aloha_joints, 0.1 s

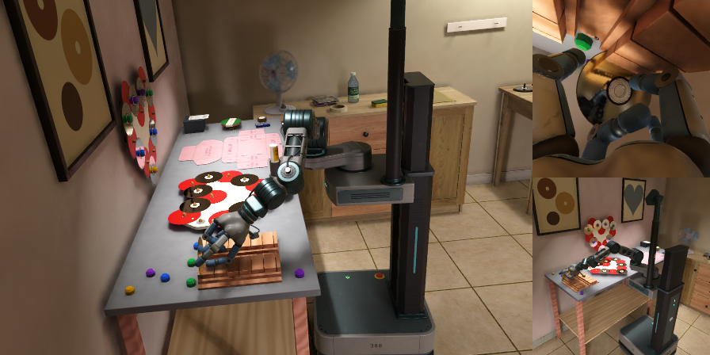R joints -17 -63 58 69 47 12 -33, 554 581 69, 77 29 -57, -10 93 34, 130, tips 0 -74 158, 28 0 158, 0 75 158, 23 0 99. Torso joints 576. Base. Camera 240 1659 793, 9 -91 -41, -99 -6 -9
[-0.299, -1.100, 1.012, 1.207, 0.812, 0.203, -0.578, 0.81, 0.000, -0.074, 0.158, 0.028, 0.000, 0.158, 0.000, 0.075, 0.158, 0.023, 0.000, 0.099, 0.576, 0.000, 0.000, 0.000]

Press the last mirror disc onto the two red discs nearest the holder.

[-0.300, -1.078, 1.035, 1.192, 0.798, 0.186, -0.582, 0.81, 0.000, -0.075, 0.158, 0.028, 0.000, 0.158, 0.000, 0.075, 0.158, 0.023, 0.000, 0.099, 0.576, 0.000, 0.000, 0.000]
